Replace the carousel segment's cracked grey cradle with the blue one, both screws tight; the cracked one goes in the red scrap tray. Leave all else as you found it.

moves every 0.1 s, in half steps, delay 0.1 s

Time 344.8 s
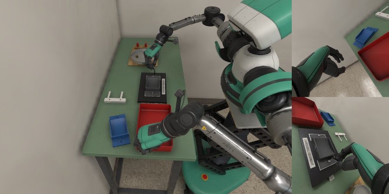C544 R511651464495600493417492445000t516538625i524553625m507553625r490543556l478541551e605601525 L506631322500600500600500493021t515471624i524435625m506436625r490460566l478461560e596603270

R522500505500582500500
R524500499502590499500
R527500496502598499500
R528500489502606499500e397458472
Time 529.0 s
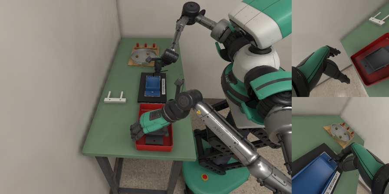C544 R520657460494599512481487597000t514538624i523552625m505553625r490543556l478542551e565587502 L507631335500600500600500493096t515510624i521398625m504396625r488396621l472398604e588603272

hold
hold
R500498500e502488495
R500494500e502480495
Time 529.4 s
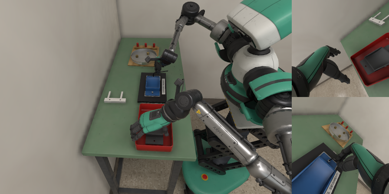C544 R520657460494599512483487598000t514538624i523552625m505553625r490543556l478542551e564587501 L507631335500600500600500493096t515510624i521398625m504396625r488396621l472398604e588604272

R501492502e504478494
R503490501
R503490501500496500500
R498486505500478500500
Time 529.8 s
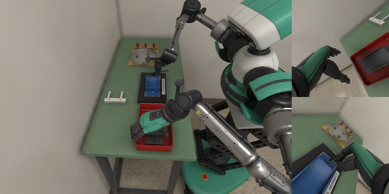C544 R520656461495599512483487598000t514538624i523552625m505553625r490543556l478542551e565584500 L507632335500600500600500493096t515510624i521398625m504396625r488396621l472398604e588604272

R497490512502454499500
R494492521500422500500
R490494525501398502500
R485494523501386502500t503517494i498492497
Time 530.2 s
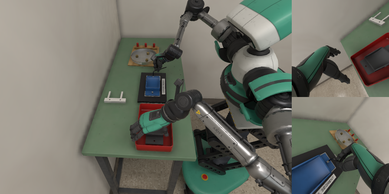C544 R519654463492599510451488586000t514538624i523552625m505553625r490543556l478542551e574584508 L506631335500600500600500493096t515510624i521398625m504396625r488396621l472398604e588604272

R482492518501386502500e647572578
R481492511499394503500e631572550
R481494507499404503500
R481498502499412503500
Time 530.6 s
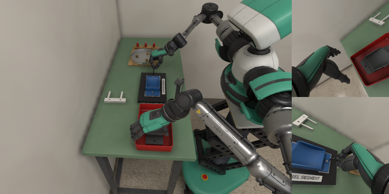C544 R515652466488599499402489515000t515538624i523553626m505553625r490543556l478542551e606599525 L507631335500600500600500493096t515510624i521398625m504396625r488396621l472398604e588603272

R480498501499418503500
R482498500499422503500
R483496497498424501500
R486498494498424501500
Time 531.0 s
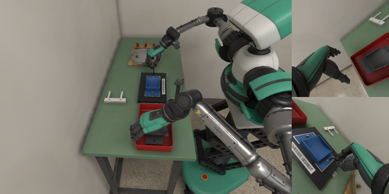C544 R512653466490599494408488462000t515538624i523553626m505553625r490543556l478542551e609602526 L507631335500600500600500493096t515510624i521398625m504396625r488396621l472398604e588603272

R484498490498424501500e451494490 Le501500502
R487498486498418501500e432502484
R490500480497402499500e409500473
R490496476498388501500
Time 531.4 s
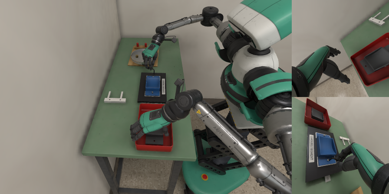C544 R509653464495599489444488418000t515538624i523553626m505553625r490543556l478542551e599600524 L507631335500600500600500493096t515510624i521398625m504396625r488396621l472398604e588604272

R497496470498384501500
R506502471500382500500e379498430
R511500472502382499500e390494420
R515498475502384499500e404496416
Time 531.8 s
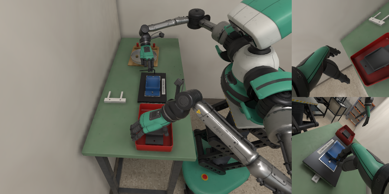C544 R509652459505599488524487404000t515538624i523553626m505553625r490543556l478542551e575600513 L507631335500600500600500493096t515510624i521398625m504396625r488396621l472398604e588603272

R521500479502384499500e422490418
R523500484504394500500e441486429
R518498491504420500500e462488449
R512498497504450498500
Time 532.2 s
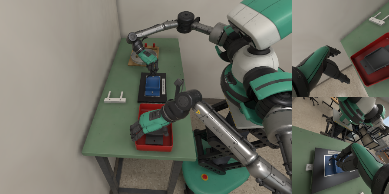C544 R513652454512599496588488453000t515538624i523553626m505553625r490543556l478542551e558598497 L506631335500600500600500493096t515510624i521398625m504396625r488396621l472398604e588603272

R507500501504476498500
hold
hold
hold
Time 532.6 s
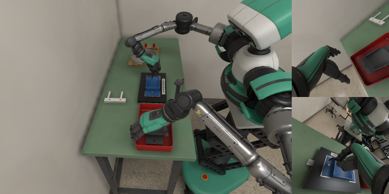C544 R514652454513599500596487475000t515538624i523553626m505553625r490543556l478542551e556597493 L507631335500600500600500493096t515510624i521398625m504396625r488396621l472398604e588603272

hold
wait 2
R492510493502498504500
R486518485503496507500
R489516486503496507500
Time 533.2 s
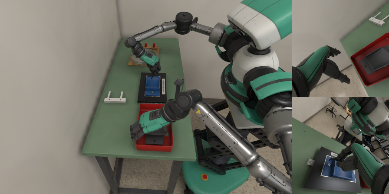C544 R514653454512599501596488475000t515538624i523553626m505553625r490543556l478542551e555597492 L507631335500600500600500493096t515510624i521398625m504396625r488396621l472398604e588603272

R492508493
R496502497
Rt501516494m500492496
hold
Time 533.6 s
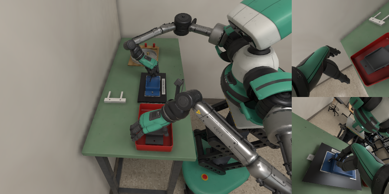C544 R512655452509600502597492477000t515538624i523553626m505553625r490543556l478542551e554598490 L507631335500600500600500493096t515510624i521398625m504396625r488396621l472398604e588603272

hold
hold
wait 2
R502502499
R503502496
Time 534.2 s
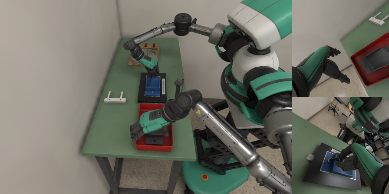C544 R512655452509600502597492477000t514538624i523553626m506553625r490543556l478542551e554598490 L507631335500600500600500493096t515510624i521398625m504396625r488396621l472398604e588603272

R503502496
R501502497500498500500
R502502499500494500500
R500502500500490500500
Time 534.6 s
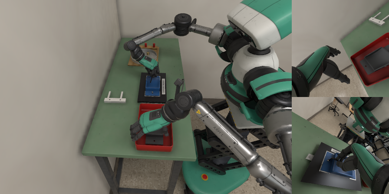C544 R512656451509600503597492478000t514538624i523553626m506553625r490543556l478542551e554598490 L507631335500600500600500493096t515510624i521398625m504396625r488396621l472398604e588603272

R500502500500500500500
R500500500500508500500
R503500501500496500500
R504502500500484500500
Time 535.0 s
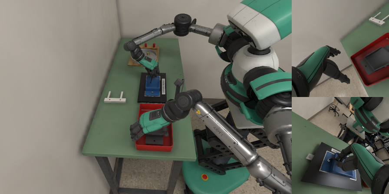C544 R512656451509600503597492478000t514538624i523553626m506554625r490543556l478542551e554599490 L507631335500600500600500493096t515510624i521398625m504396625r488396621l472398604e588603272

R500502500500498500500e498494496
R496500500500518500500
R499500503498506501500
R505500502498486501500
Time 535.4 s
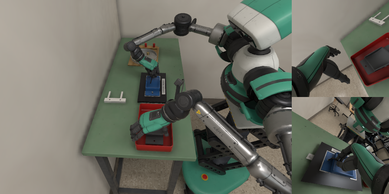C544 R512657451509600503597492477000t514538624i523553626m506554625r490543556l478542551e554598490 L507631335500600500600500493096t515510624i521398625m504396625r488396621l472398604e588603272

R502500499500492500500
R497498499500512500500
R495498503500524500500
R495498503500526500500
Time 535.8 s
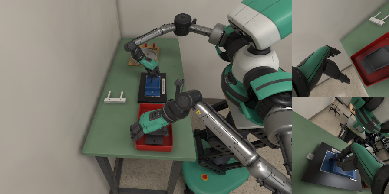C544 R512657452509600502596492474000t514538624i523553626m506554625r490543556l478542551e554599491 L507631335500600500600500493096t515510624i521398625m504396625r488396621l472398604e588603272

R496500502500516500500
hold
hold
hold
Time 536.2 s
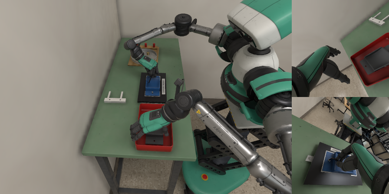C544 R511657452509600501594492467000t514538624i523553626m506554625r490543556l478542551e555599492 L507631335500600500600500493096t515510624i521398625m504396625r488396621l472398604e588603272

hold
R496498502500520500500
R491498504500542500500e515498522
R487498511498564501500e525496537
R485498514498580501500e541500553
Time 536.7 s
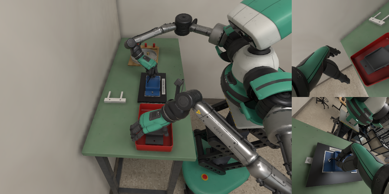C544 R510657452509600500588492454000t514538624i523553626m506554625r490543556l478542551e556599494 L507631335500600500600500493096t515510624i521398625m504396625r488396621l472398604e588603272

R486498518497590499500e553504563
R490498520497592499500e564500567
R493498521498592501500
R495498522498592501500
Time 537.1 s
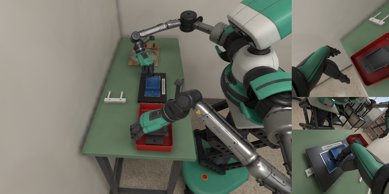C544 R507657455507600495543492410000t514538624i523553626m506554625r490543556l478542551e566599506 L507631335500600500600500493096t515510624i521398625m504396625r488396621l472398604e588603272

R501500524498592501500
R505500524499592503500e595496554
R509500522499592503500
R512500521498592501500
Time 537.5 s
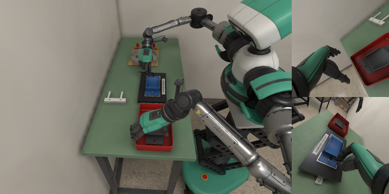C544 R506657460501600492477492403000t514538624i523553626m506554625r490543556l478542551e585599519 L507631335500600500600500493096t515510624i521398625m504396625r488396621l472398604e588603272

R515500517500588500500
R516500515500582500500
R516500510500578500500
R517500507500576500500t503516494m500493496
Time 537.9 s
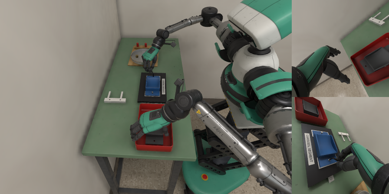C544 R509657464496600493423492437000t514538624i523553626m506553625r490543556l478542551e602601524 L507631335500600500600500493096t515510624i521398625m504396625r488396621l472398604e588603272

R519500506500578500500
R521500503500582500500
R521500501502586499500
R521500497503590501500e438472488
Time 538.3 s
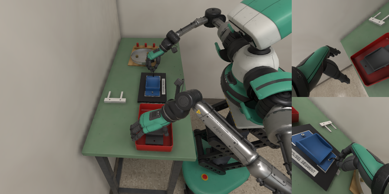C544 R513657465493600495401492490000t515538624i523553626m507553625r490543556l478542551e606602525 L507631335500600500600500493096t515510624i521398625m504396625r488396621l472398604e588603272

R521500492503592501500
R519498489502592499500
R518500487501592497500
R515500484501594497500e386468435
